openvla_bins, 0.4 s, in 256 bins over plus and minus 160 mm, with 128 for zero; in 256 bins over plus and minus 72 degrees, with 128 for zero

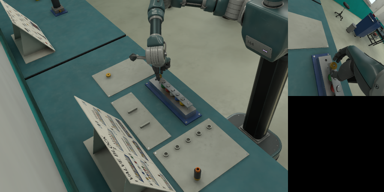R 73 -102 1269, 12 70 70, 18 -71 68, 32, tips 15 23 124, 23 70 125, 7 71 125, -10 40 66, -21 39 59. Base. Camera 1733, -11 -70 -71

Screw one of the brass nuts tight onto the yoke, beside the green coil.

127 128 129 119 70 69 85 128 128 128 128 128 128 128 128 128 128 128 128 128 128 128 128 128 128
